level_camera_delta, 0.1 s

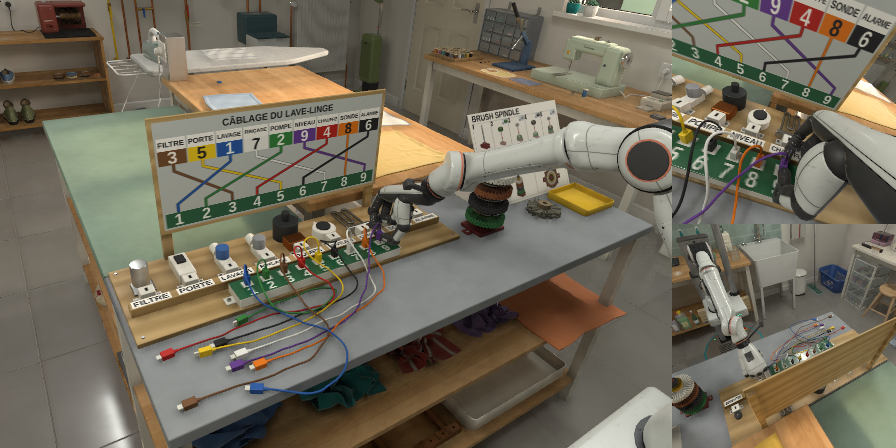R 155 680 1083, -27 96 -11, -44 -2 90, 1, tips 22 50 154, 27 81 157, 9 64 89, -14 62 79, -31 59 72. Base. Camera 727, 3 51 86, 100 -6 0

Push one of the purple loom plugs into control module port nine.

R500507500500500500499t503512495i502487494m500500500r500500500l501500500 B500500500
